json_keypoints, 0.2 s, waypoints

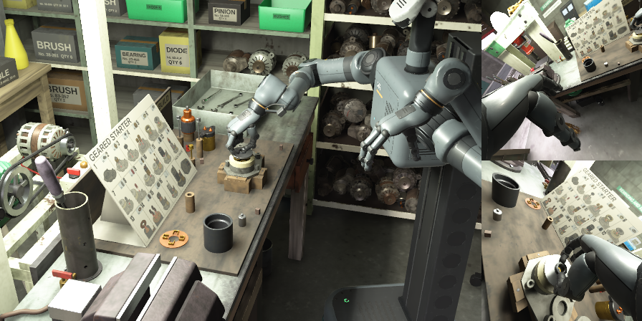R 541 -99 919, 2 0 -100, 96 30 2, 10, tips 17 28 108, 25 63 109, 6 45 63, -13 42 57. L 248 422 1176, 0 1 -100, -100 0 0, 96, tips 17 13 122, 29 -106 123, 6 -107 125, -18 -107 121. Base. Camera 677 1584 1848, -7 -87 -49, -100 8 -1
{"right": {"points": [538.2, -99.5, 1038.6, 526.4, -103.6, 918.3, 554.7, -94.9, 918.9], "thumb": [16.7, 27.7, 107.5], "index": [25.4, 62.9, 109.5], "middle": [5.6, 45.0, 63.4], "ring": [-13.5, 41.8, 56.8]}, "left": {"points": [249.0, 421.7, 1295.6, 190.5, 422.5, 1175.9, 306.5, 422.5, 1175.3], "thumb": [16.9, 12.7, 122.0], "index": [29.1, -106.0, 123.5], "middle": [5.6, -106.9, 124.6], "ring": [-18.0, -107.0, 121.0]}, "base": [0.0, 0.0, 0.000]}

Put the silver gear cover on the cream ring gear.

{"right": {"points": [538.6, -99.8, 1037.1, 531.2, -102.2, 917.0, 550.3, -96.3, 917.3], "thumb": [18.8, 38.6, 103.3], "index": [24.5, 51.6, 103.3], "middle": [5.6, 45.0, 63.3], "ring": [-13.2, 41.1, 57.2]}, "left": {"points": [248.9, 421.6, 1295.6, 190.4, 422.4, 1175.9, 306.4, 422.4, 1175.4]}}
